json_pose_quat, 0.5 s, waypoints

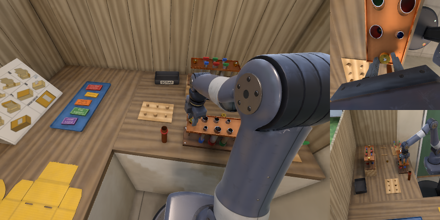R 459 108 155, 0 0 -100, -90 -43 0, 36. Base. Camera 19 167 702, 66 11 -74, 17 -99 0
{"arm": {"position": [0.459, 0.108, 0.155], "rotation": [0.000, 0.847, -0.532, -0.001], "gripper": 0.036}, "base": [0.000, 0.000, 0.000]}

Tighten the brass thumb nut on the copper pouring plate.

{"arm": {"rotation": [0.002, 0.999, -0.048, -0.002]}}
